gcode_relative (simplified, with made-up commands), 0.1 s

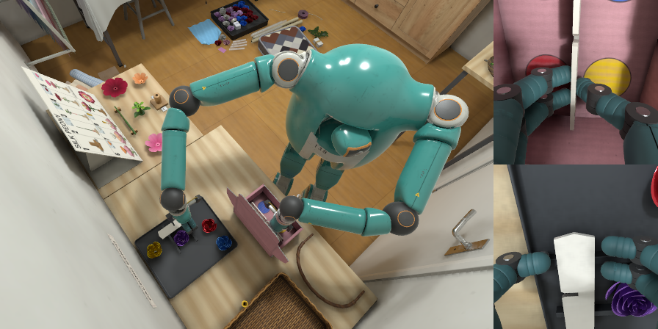R 478 -426 13, 0 1 -100, 54 84 1, 41, tips 0 -29 129, 12 28 131, -12 28 130. L 405 -96 32, 6 -3 -100, -84 54 -7, 0, tips 0 7 145, 12 -10 146, -12 -9 146. Base. Camera 674 -187 1050, -43 -8 -90, -32 94 7

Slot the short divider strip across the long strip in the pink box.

T1 G91 G1 X0.0 Y0.0 Z0.0 A0.0 B0.0 C0.0 S32.1
T1 M100 (middle) 0.0 -0.9 -0.1
T2 M100 (thumb) 0.0 4.0 1.0
T2 M100 (index) 0.0 -3.0 1.0
T2 M100 (middle) 0.0 -3.0 0.0
